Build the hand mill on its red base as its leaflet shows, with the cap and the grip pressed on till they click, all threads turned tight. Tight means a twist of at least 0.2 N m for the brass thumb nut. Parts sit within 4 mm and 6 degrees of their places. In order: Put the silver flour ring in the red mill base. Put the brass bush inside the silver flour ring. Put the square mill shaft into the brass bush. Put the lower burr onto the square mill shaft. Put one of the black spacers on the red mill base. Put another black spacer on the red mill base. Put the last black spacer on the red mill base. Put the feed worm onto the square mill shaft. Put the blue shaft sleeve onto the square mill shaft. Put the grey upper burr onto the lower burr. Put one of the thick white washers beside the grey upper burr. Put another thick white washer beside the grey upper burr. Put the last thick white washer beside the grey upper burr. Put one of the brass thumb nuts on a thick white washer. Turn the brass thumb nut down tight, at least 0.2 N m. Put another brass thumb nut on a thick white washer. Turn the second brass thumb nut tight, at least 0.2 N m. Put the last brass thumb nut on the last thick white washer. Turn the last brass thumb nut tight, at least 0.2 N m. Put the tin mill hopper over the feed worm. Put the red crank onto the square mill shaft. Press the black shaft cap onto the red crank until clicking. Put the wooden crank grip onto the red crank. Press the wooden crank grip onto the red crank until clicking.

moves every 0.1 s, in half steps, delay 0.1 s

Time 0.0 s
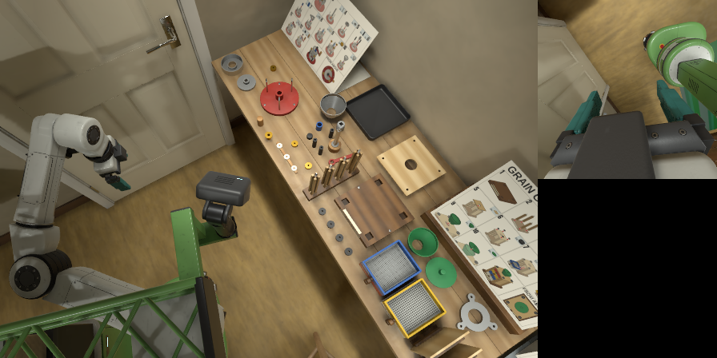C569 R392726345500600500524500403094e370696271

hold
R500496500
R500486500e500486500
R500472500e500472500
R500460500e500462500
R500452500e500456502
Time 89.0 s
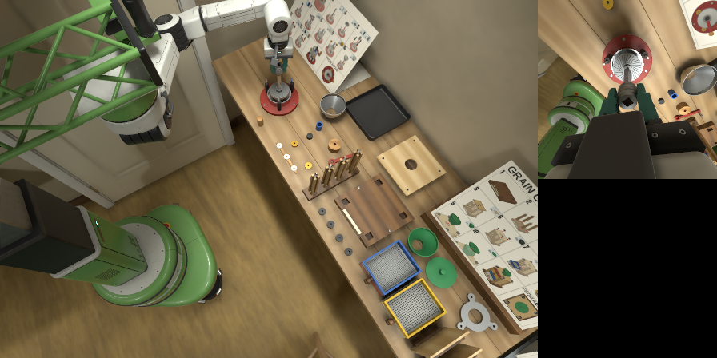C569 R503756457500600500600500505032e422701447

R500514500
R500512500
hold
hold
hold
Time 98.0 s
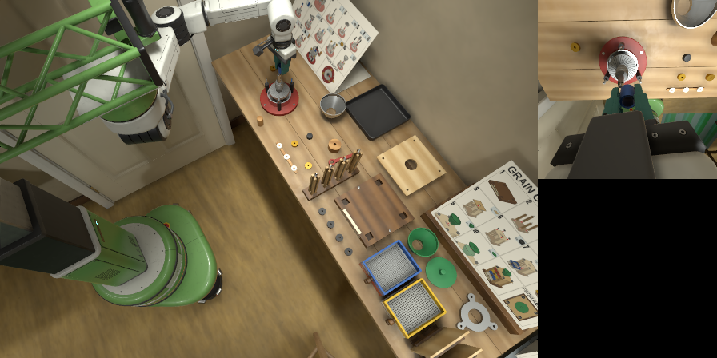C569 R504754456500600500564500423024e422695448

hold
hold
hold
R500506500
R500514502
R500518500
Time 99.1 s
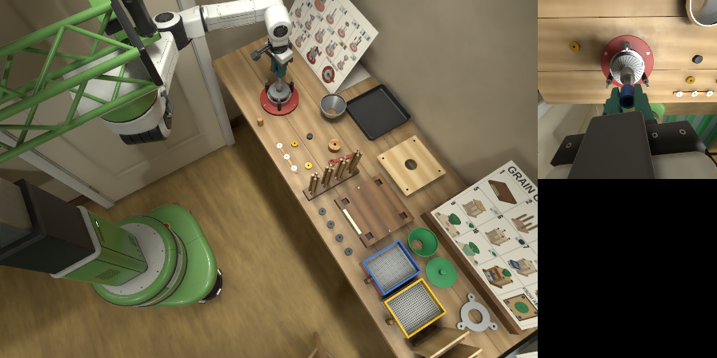C569 R504761458500600500564500423024e422698447

hold
R500510498
R500524498
R500534500
R500534500
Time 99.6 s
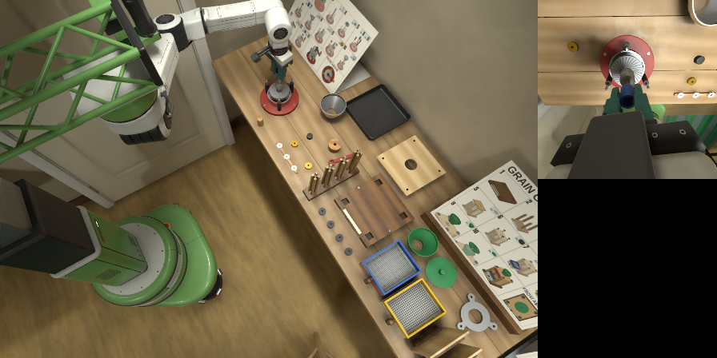C569 R504764457500600500564500423024e422701446

R500530500
R500522500e502506498
R500512500
hold
hold
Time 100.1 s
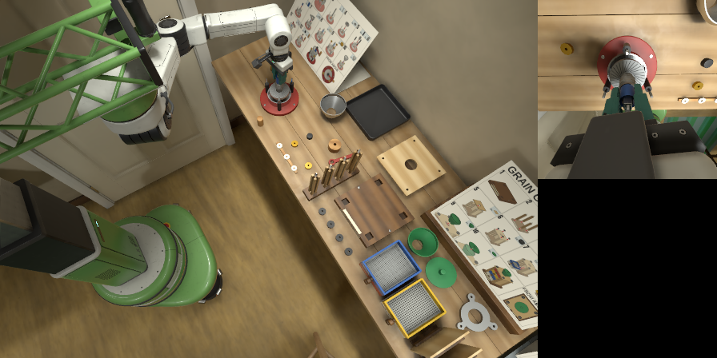C569 R504770458500600500564500423024e422703446

R498500498500500500515
hold
R500500500
hold
hold
hold
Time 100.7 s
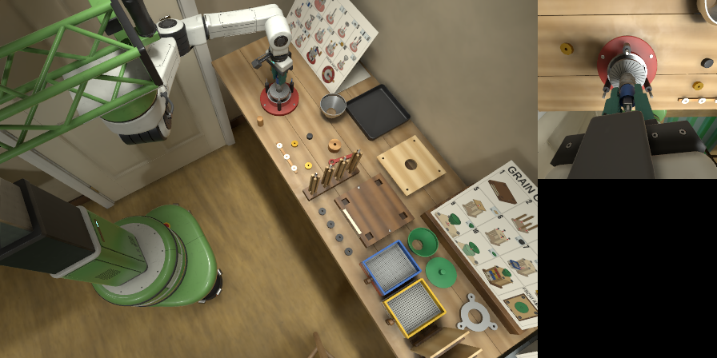C569 R504770458500600500564500423033e422703446

hold
hold
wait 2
R500472500
R500444500
R500422496
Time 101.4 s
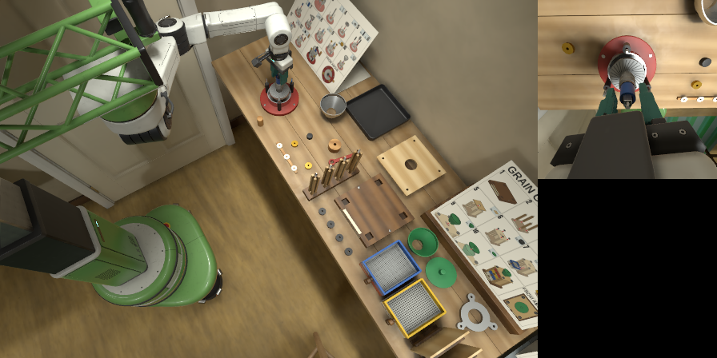C569 R504765458500600500564500423039e422701447

R502416490500502500540e500456512
R510422470500518500540e506452512
R518438444500536500540
R528462414500558500540
R535484392500576500540
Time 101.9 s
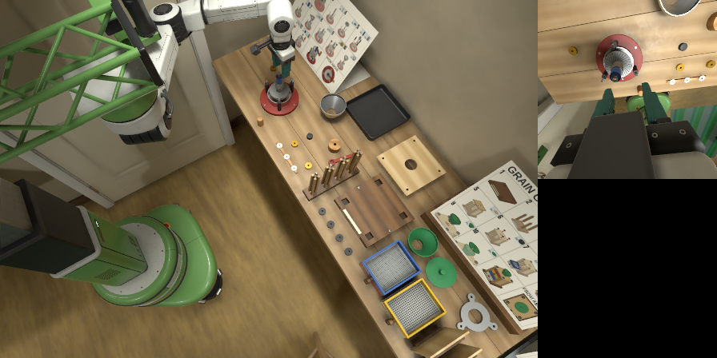C569 R507747446501600501543500410056e425691449

R539496380500582502538e558494498
R541500378498582502500e566494496
R541500378498582500500e572496492
R539500376498582500500e576498488
R539498376500582500500e586496482
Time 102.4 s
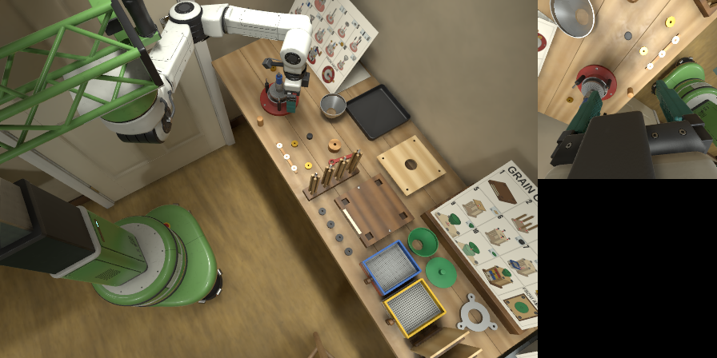C569 R518747414500600500468500405094e442690447

R541498378500582500500e594498475
R541500378500582500500e594496471
R539500378498582500500e598496461
R539500376498582500500e600494453
R541500378500582500500e602494443
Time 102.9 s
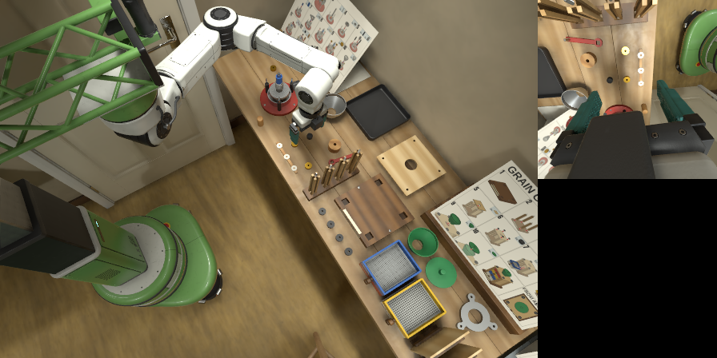C569 R528747381500600500411500454094e469689438

R541498378500582498500e600492435
R539498378500582498500e594494429
R539498378498582500500e590492420
R541500378498582500500e586490412
R539500378500582500500
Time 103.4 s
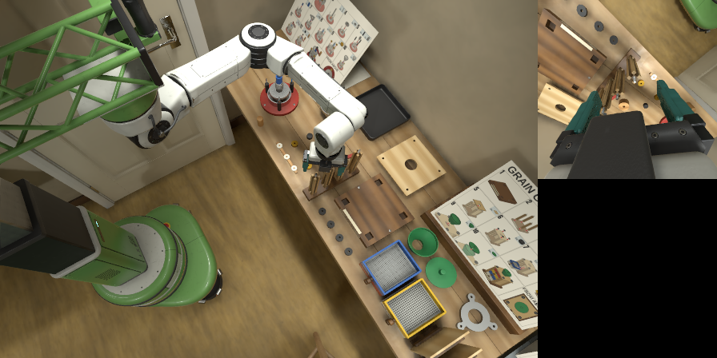C569 R539747348499600500404499529094e494686417

R539500376500582498500
R541498376498582498500
R541498378498582500500e557492392
R539500378500582500500e551488384
R539500378500582498500e543490378
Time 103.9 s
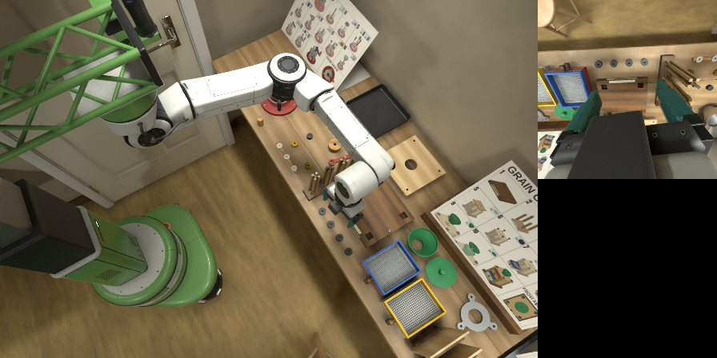C569 R550747315499600500451499587094e512685388

R541500378498582498500e533494376
R541498380498582498500e523494376
R541500380498582498500e515492368
R541498382500580498500
R535498400500568498500
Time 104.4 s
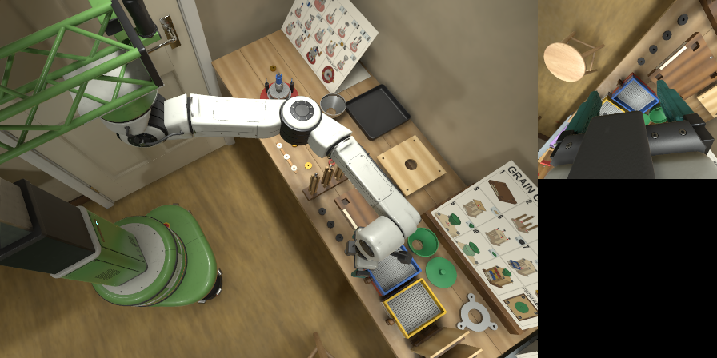C569 R560747283499600500525500597094e517683352

R524500424498550498500
R514500460498528498500
hold
hold
hold
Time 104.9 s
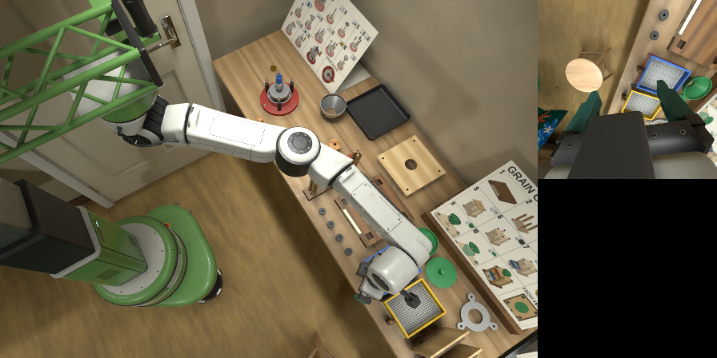C569 R563747272500600500548500588094e515683339

hold
hold
R502500502
hold
R502500500
hold
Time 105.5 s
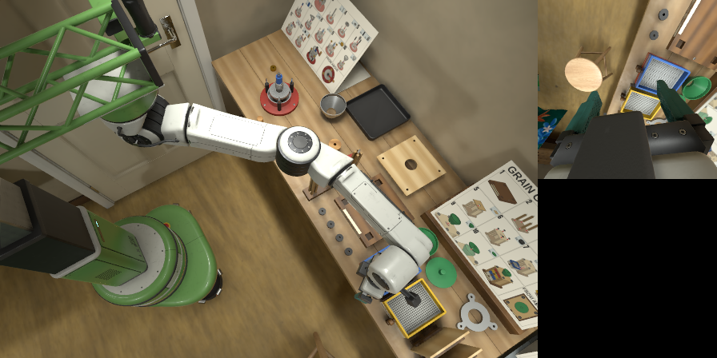C569 R564747272500600500547500588094e515683339

R500500500
hold
B501500500
B504497500
B509493500
B513489500
B517485500
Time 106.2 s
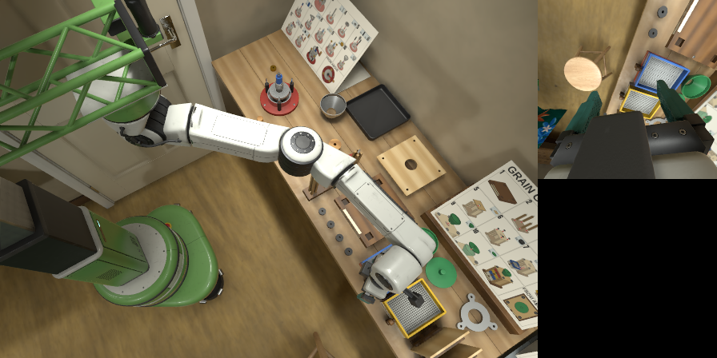C569 R567747272500600500548500588094e520683339

B521482499
B525478499
B528475500
B531473499
B534471499
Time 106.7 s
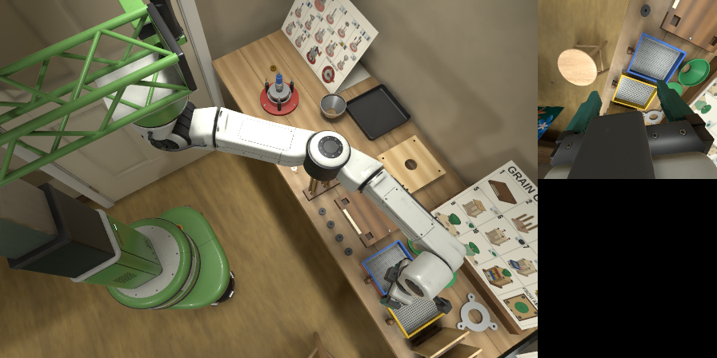C569 R585747268500600500548500588094e539683335

B536469499
B537468499
B538467499
B539466499
B539466499
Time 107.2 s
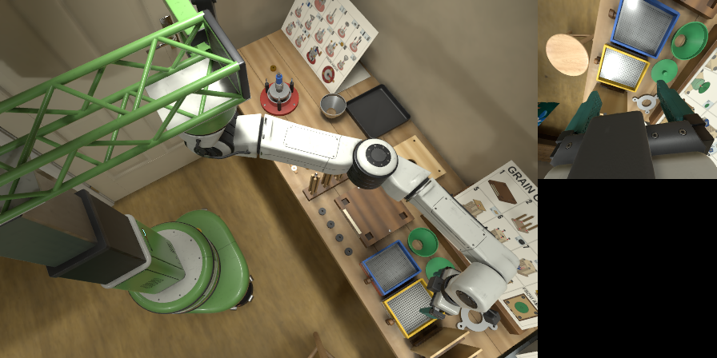C569 R614747262500600500548500588094e566683329

B538467499
B536468499
B535470499
B533472499
B530474499
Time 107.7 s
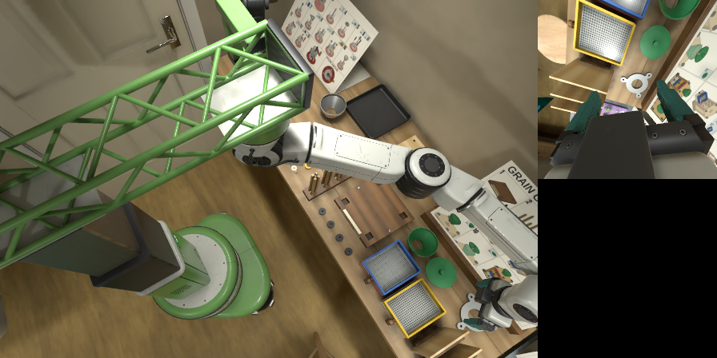C569 R637747257500600500548500588094e592683324

B527476500
B524479500
B520483499
B516487499
B511490500
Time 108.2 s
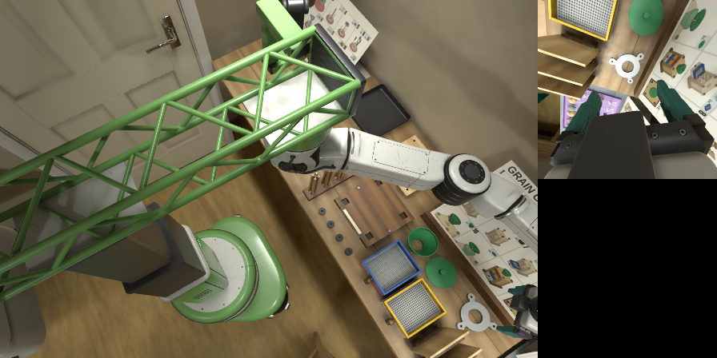C569 R655747253500600500549500587094e608683320

B507494500
hold
hold
hold
hold
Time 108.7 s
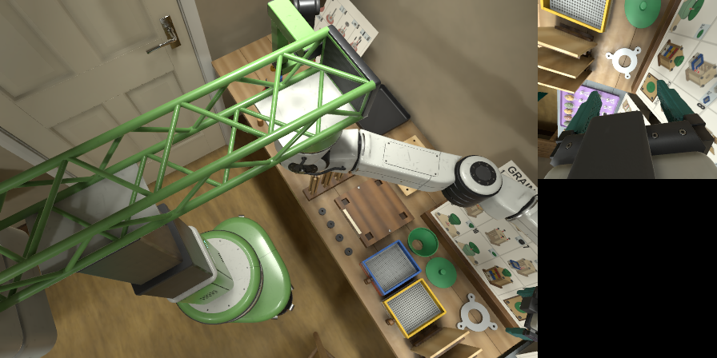C569 R658747253500600500549500587094e610683320

hold
R500504500
R500524498496500492500
R502552496490500484500
R504582496486500474500
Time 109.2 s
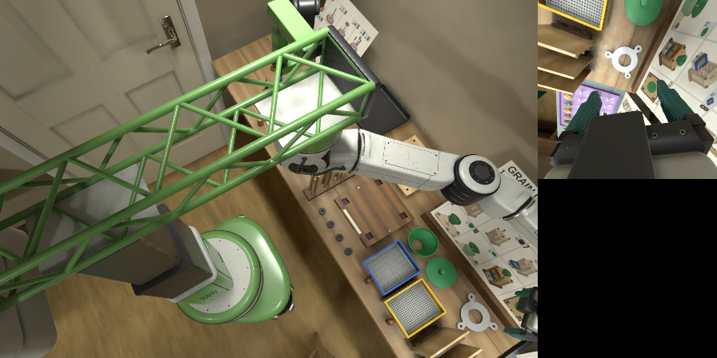C569 R658752252506600496549500587094e610686324

R504600492482500468500
R502608490480502466500e494556548
R504610492480500464500e490556538
R504608492480500464500e486558530
R502600492482502468500e484556518
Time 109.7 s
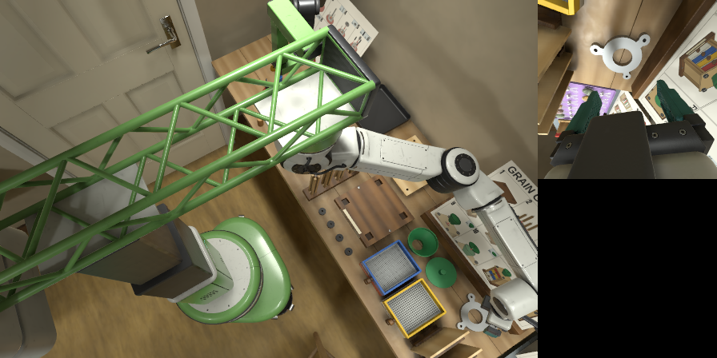C569 R659781250536591480549500587094e608701334

R500578494488502480500
R500554498
R502528500
hold
hold
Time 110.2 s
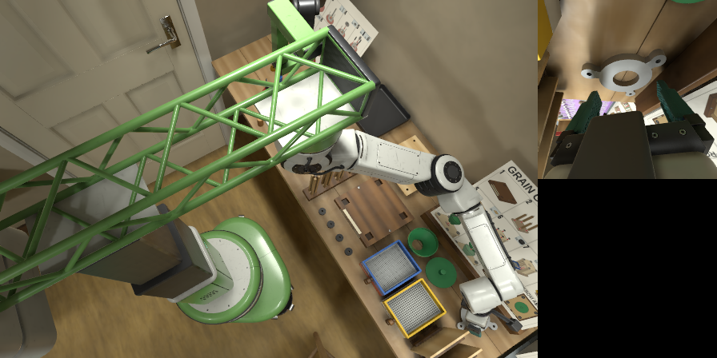C569 R659794249543587475550500587094e605709334

hold
hold
hold
R500498498
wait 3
R500514500
R500528500
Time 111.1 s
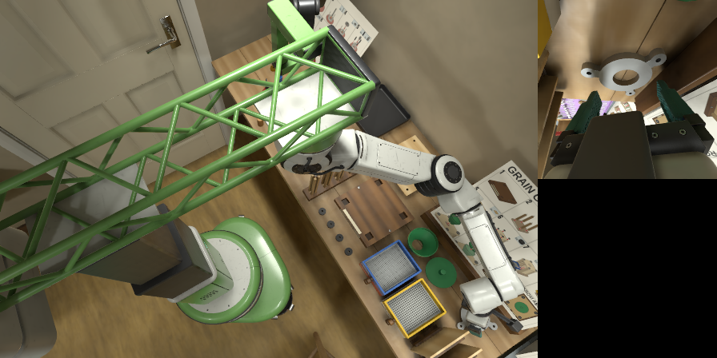C569 R660794249543587475549500587094e605709333

R500532500
R500526500
R500514500
hold
hold
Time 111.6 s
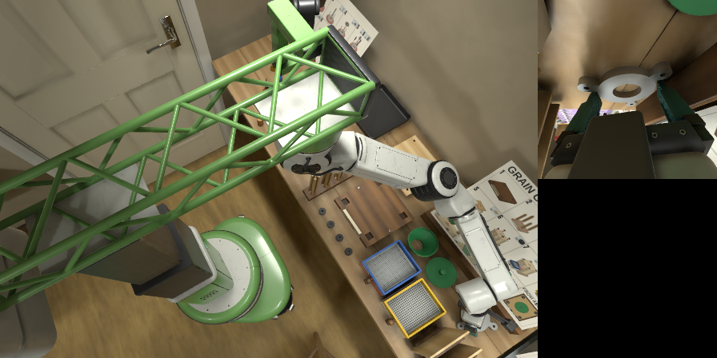C569 R660800249543587475549500587094e604712332

R500500502500500500460
R500500502500500500460
R498500500500500500460
hold
R500500500500500500460
R500500500500500500490
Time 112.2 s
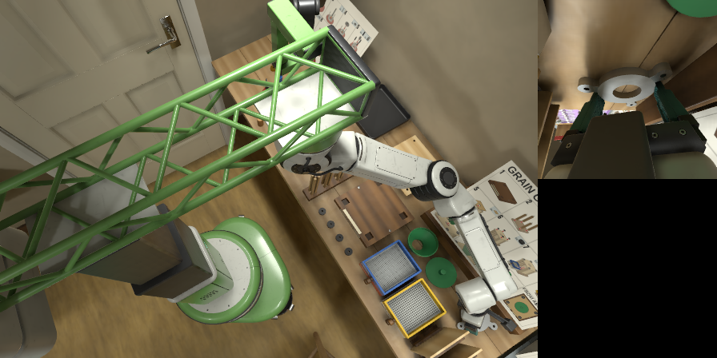C569 R660800249543587475550500587083e604712332

R500500500500498500490
R500500500500498500490
R500500500500500500490
hold
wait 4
Re494512504
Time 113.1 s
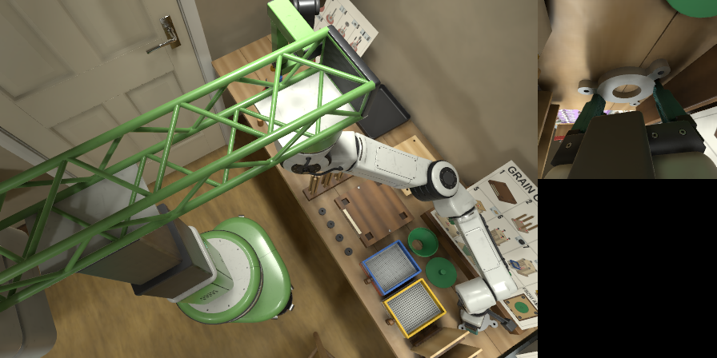C569 R660800249543587476549500587081e604712332

Re490524508
R500496500e490522508
R500474498e498506512
R500448498e510482518
R502422500
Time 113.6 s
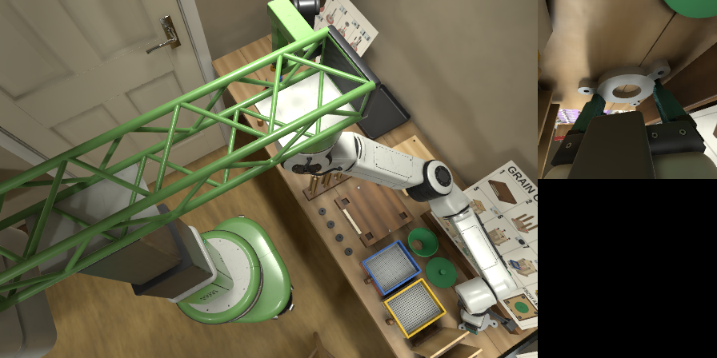C569 R659797249543587476549500587081e603715335

R500408500
R500402498
R500402500
R500404500
R500404500
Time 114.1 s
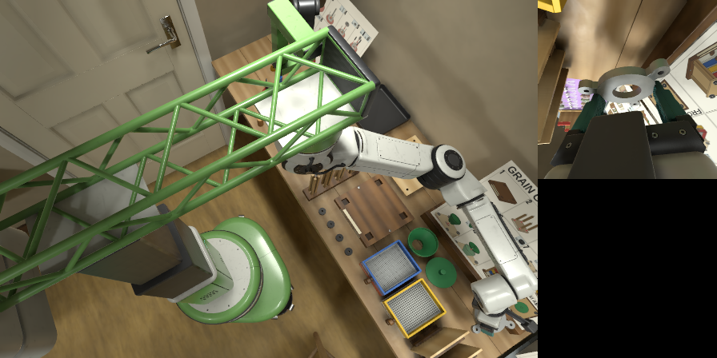C569 R660773249543587476549500587081e608703341

R500404500e516446508
R498404502e514446512
R494406512e510450522
R490414530500498500500e506456538
R480430564500490500500e500466566
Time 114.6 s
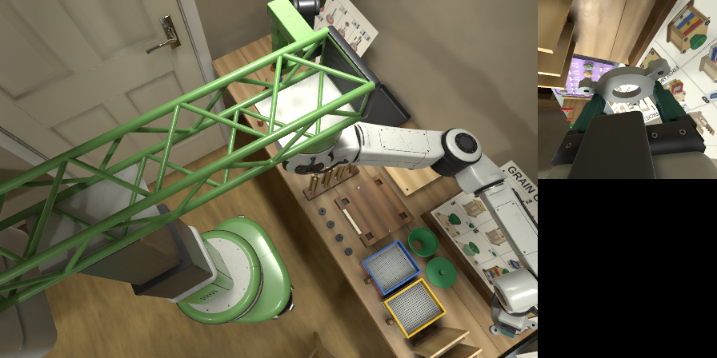C569 R659749251543587476549500587081e610690346

R469452594500482500500e492476590
R463474614500480500500e483482600
R459490622500480500500e473492606
R459500626500480500500e465498606
R459500626500480500500
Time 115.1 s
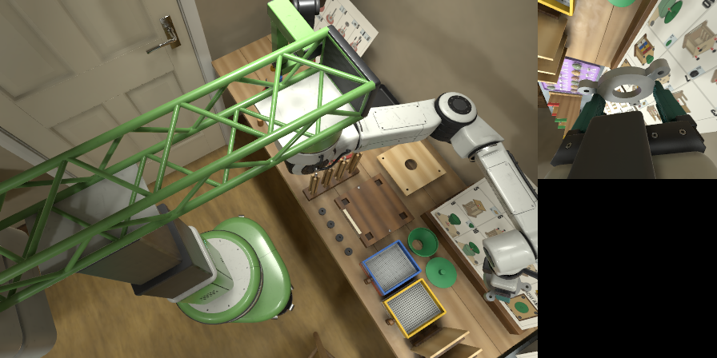C569 R650741278547586482535500594081e605687373

R459498626500480502500
R457498626500480502500
R457500626500480500500
R457500624500480500500
R457498626500480500500
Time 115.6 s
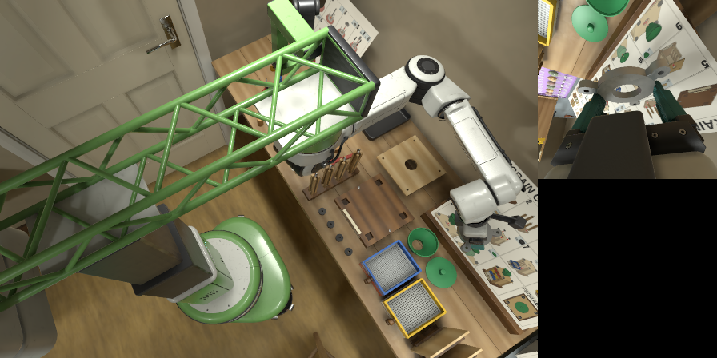C569 R638741315550586492516500599081e589687400

R457498626500480500500
R457498626502480500500
R459500626502480502500
R459498626500480502500
R457498626500480500500
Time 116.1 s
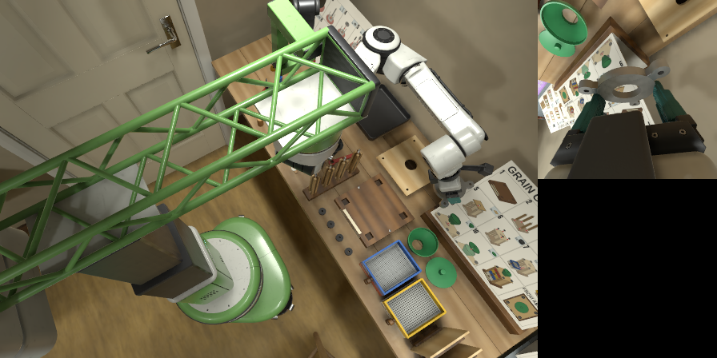C569 R627741349550587501498500600081e561686422

R455498624500480500500
R457498624500480500500e366516537
R457498624500480500500e366522525
R457498624500480500500e370506517
R457496624500480500500
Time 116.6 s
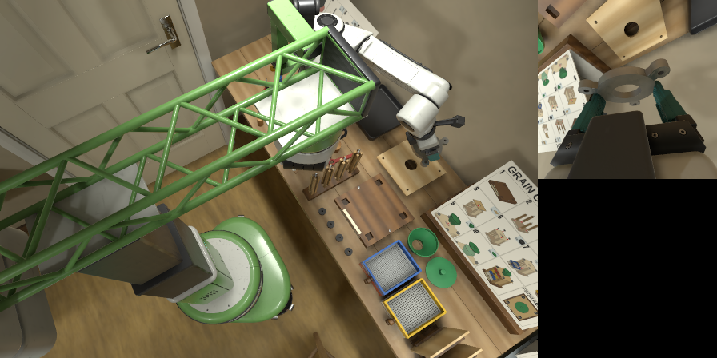C569 R617741378549587509481500598081e526687431

R457496624500480500500e384502499
R457498624502480500500e396510491
R457498624502482500500
R457496624500480500500
R457496624500480500500
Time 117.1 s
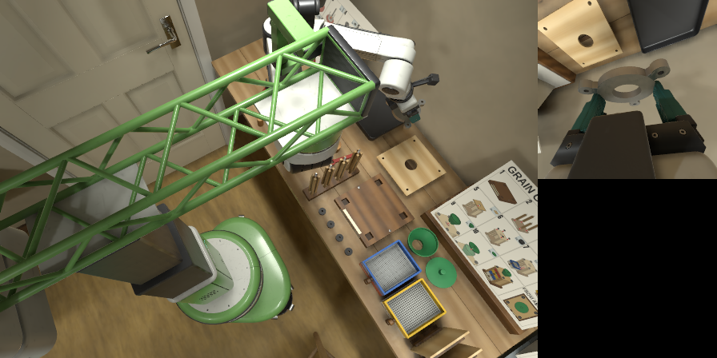C569 R606741412547587518464500593081e499687429

R457498622500480500500
R459500616502482500500
R470512586502486498500
R482522552500492498500
R492518522500496500500
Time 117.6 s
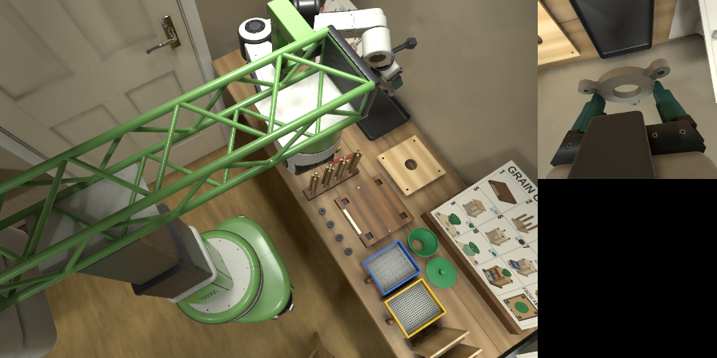C569 R596743440544586525450500587081e488689426

hold
hold
hold
hold
B498502500
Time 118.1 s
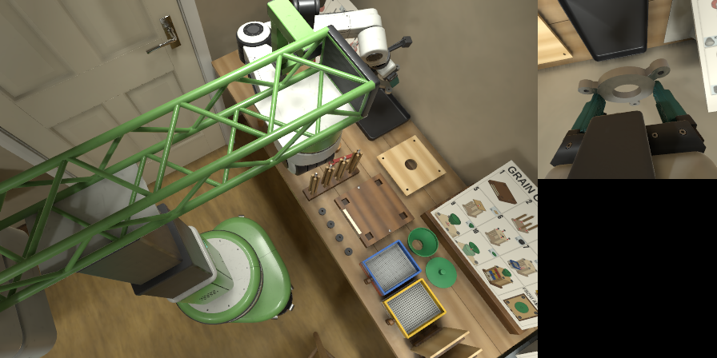C569 R595745442543587525449500586081e488689426

B494505500
B490509500
B486512499
B482516499
B478519500
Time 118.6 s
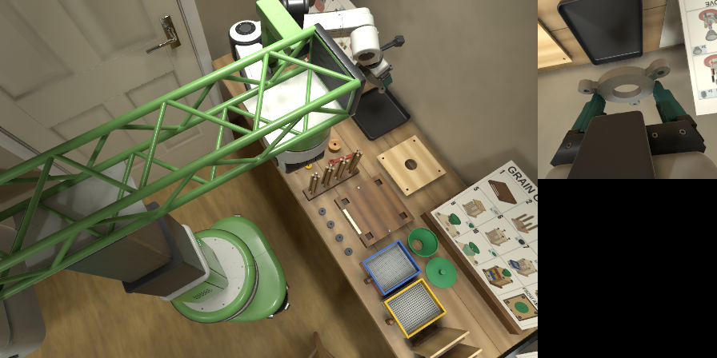C569 R587745443543587525450500586081e479689427

B474522499
B471525499
B469527499
B467529499
B465530499
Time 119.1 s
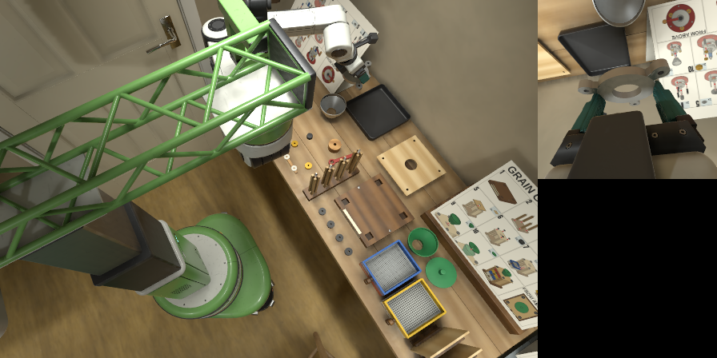C569 R567745447543587525450500587081e459689431

B464531500
B463532500
B463532499
B464532499
B465531499
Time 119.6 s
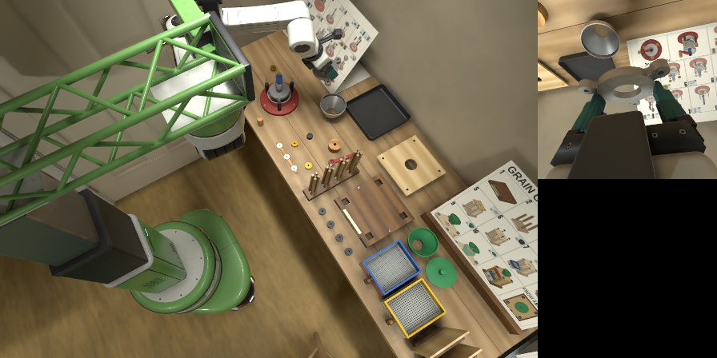C569 R541745452543587525450500587081e433689436

B466529499
B467528499
B470526499
B474523500
B477520500
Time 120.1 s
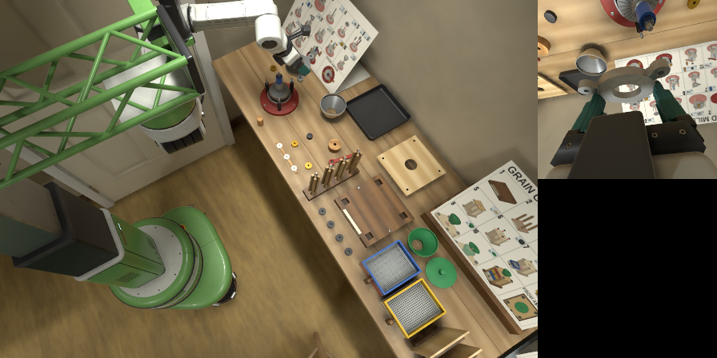C569 R519745456543587525450500587081e411689441

B480517499
B484514499
B488511500
B492507500
hold
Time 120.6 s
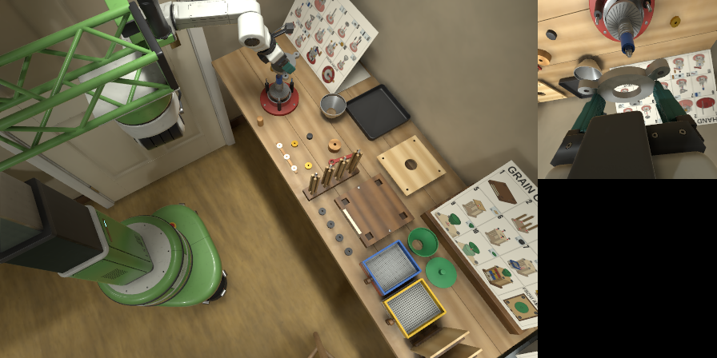C569 R508745457544587525451500587081e401689443

hold
hold
hold
hold
hold
R490518502
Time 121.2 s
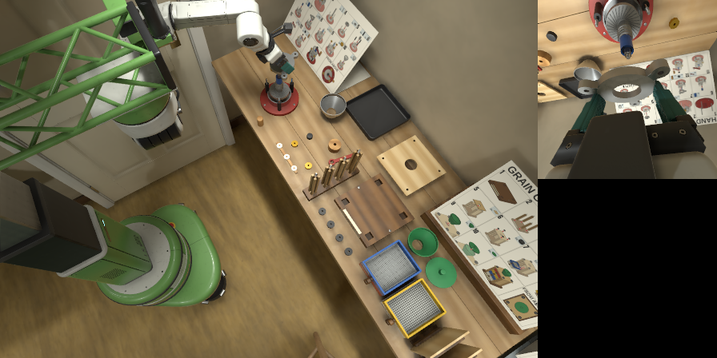C569 R509745457543587525451500587081e400689443

R484544504
R484564506
R488574504
R492578500
R496576498
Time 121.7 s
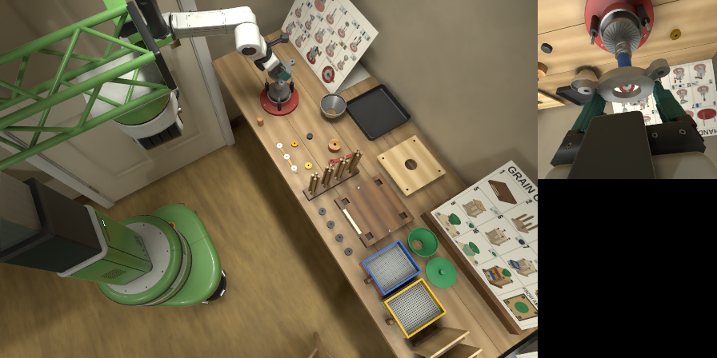C569 R506762459544587525451500587081e398699440

R498562498
R500546500
R500522500
hold
R498496498
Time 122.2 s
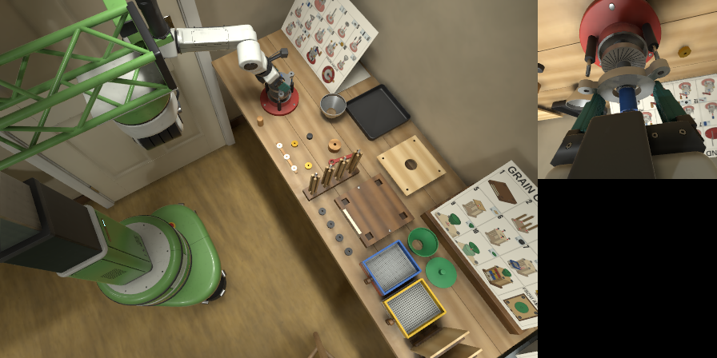C569 R506773459544587525451500587081e399705438

hold
hold
hold
R498496500
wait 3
R500500498500514500500
R502504498500526500500e502474510
R500506500500518500500e508466514
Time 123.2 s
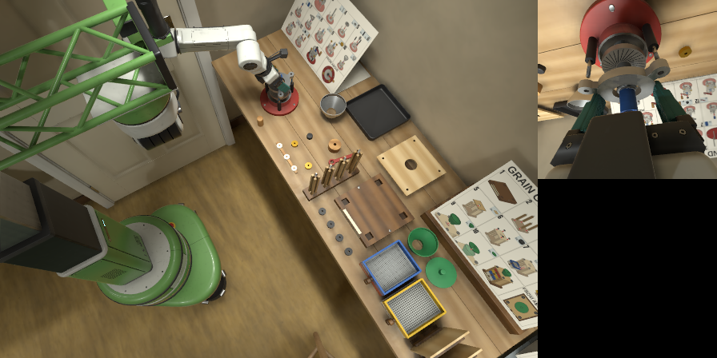C569 R505774458545587522457500590081e399703439

R500504500
R500506500
R500508498e504498502
hold
R498498500
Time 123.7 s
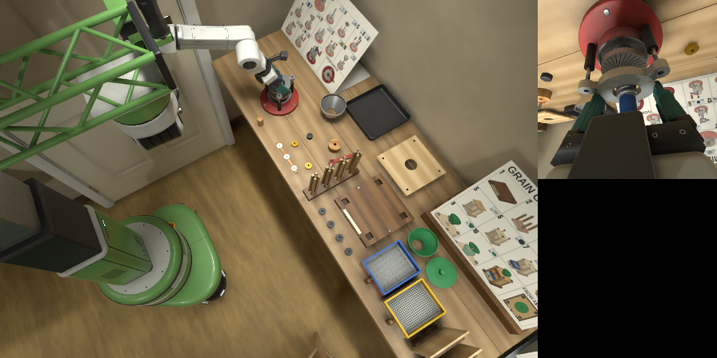C569 R506776458546587519461500592081e400700440

hold
hold
R500506498500502500500
R500514498
R500514500e506500502
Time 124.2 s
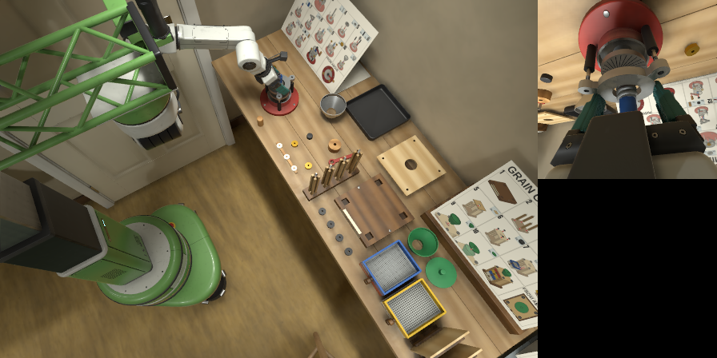C569 R506778458546587519462500592081e400701440

R498510500e510490506
R498508500e508488506
R500506500e508488506
Re506492504
R500498500
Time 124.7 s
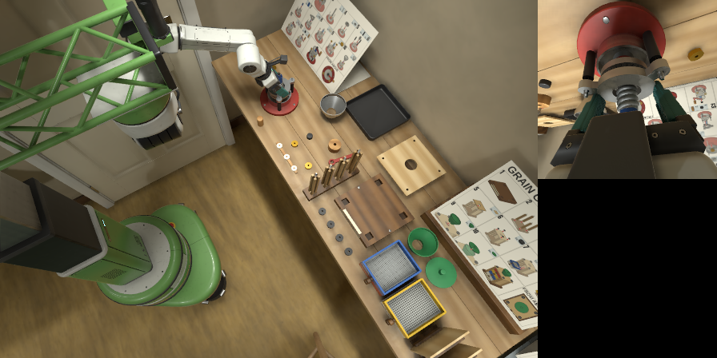C569 R506781458546587519462500592081e402699441

hold
hold
R500500500
R500504500
R500508500
R500508500
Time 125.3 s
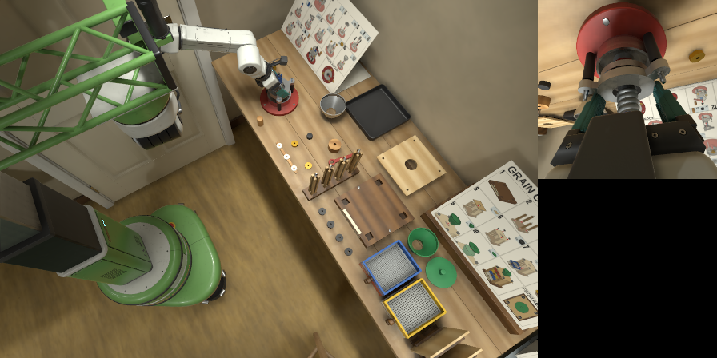C569 R506783458546587519462500592081e402700441

hold
hold
hold
R500502498502500500513
hold
hold
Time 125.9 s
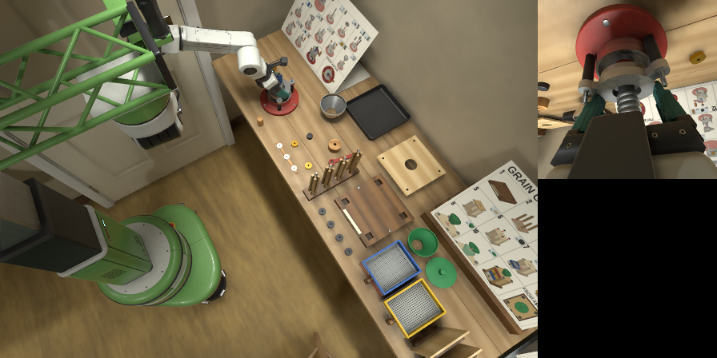C569 R506783458546587519461500592081e403700441

R498502500
hold
hold
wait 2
R498474498
R498448498
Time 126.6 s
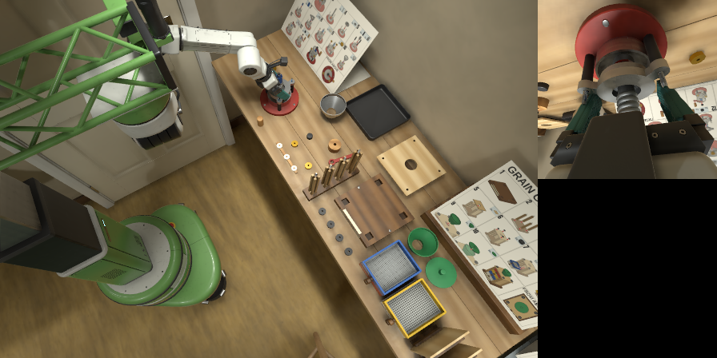C569 R506780458546587520461500592094e402699441

R500424500
R502416500
R502410500
R500412496498498500460e488464502
R498430486492480504460e494490500
